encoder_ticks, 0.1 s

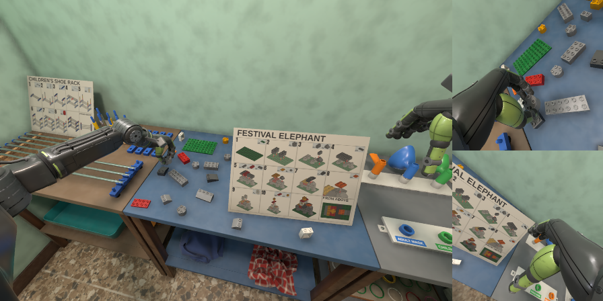R joints 91 67 -55 114 -102 96 -138, 450 -309 356, -1 0 -100, 100 1 -1, 96, tips 15 -12 123, 21 106 124, 4 106 125, -13 107 122, -28 104 102. L joints 72 56 -79 78 73 -48 13, 605 340 94, 0 0 -100, -98 22 0, 24, tips 15 -28 124, 24 -68 125, 6 -67 125, -10 -43 56, -22 -42 51. Torso joints 400. Base. Camera 105 12 599, 75 13 -65, 17 -99 0
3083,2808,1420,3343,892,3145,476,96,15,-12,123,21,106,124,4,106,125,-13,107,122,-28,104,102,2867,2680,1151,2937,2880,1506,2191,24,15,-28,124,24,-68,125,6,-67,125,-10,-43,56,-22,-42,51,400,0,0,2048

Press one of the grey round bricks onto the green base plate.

3082,2808,1419,3342,892,3144,475,96,15,-12,123,21,106,124,4,106,125,-13,107,122,-28,104,102,2868,2679,1150,2936,2880,1506,2191,10,16,-44,119,23,-59,123,6,-60,122,-10,-42,56,-21,-41,51,400,6,54,1987
